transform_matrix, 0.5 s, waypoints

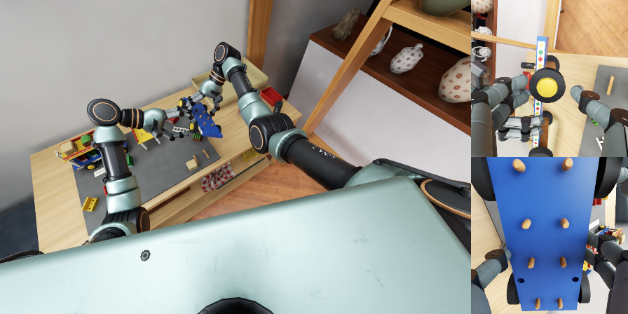R 599 37 1010, -24 58 -78, -16 77 62, 81, tips 0 -52 145, 12 46 146, -12 45 147. L 509 83 1051, 13 -80 -58, -31 53 -79, 51, tips 0 34 146, 12 -33 147, -12 -33 146. Base. Camera 117 -12 1511, 45 -10 -89, -21 -98 0
right matrix: -0.959 -0.155 -0.235 0.599 -0.266 0.772 0.577 0.037 0.092 0.616 -0.782 1.010; gripper: 0.081; thumb: 0.000 -0.052 0.145; index: 0.012 0.046 0.146; middle: -0.012 0.045 0.147
left matrix: -0.942 -0.310 0.127 0.509 -0.281 0.528 -0.801 0.083 0.181 -0.791 -0.585 1.051; gripper: 0.051; thumb: 0.000 0.034 0.146; index: 0.012 -0.033 0.147; middle: -0.012 -0.033 0.146
base: 0.000 0.000 0.000

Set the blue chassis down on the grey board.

right matrix: -0.959 -0.155 -0.236 0.599 -0.267 0.772 0.577 0.037 0.093 0.616 -0.782 1.011; gripper: 0.066; thumb: 0.000 -0.005 0.134; index: 0.012 0.014 0.140; middle: -0.012 0.012 0.141
left matrix: -0.940 -0.311 0.136 0.509 -0.295 0.548 -0.782 0.087 0.169 -0.776 -0.608 1.055; gripper: 0.009; thumb: 0.000 0.014 0.142; index: 0.012 -0.016 0.145; middle: -0.012 -0.016 0.144
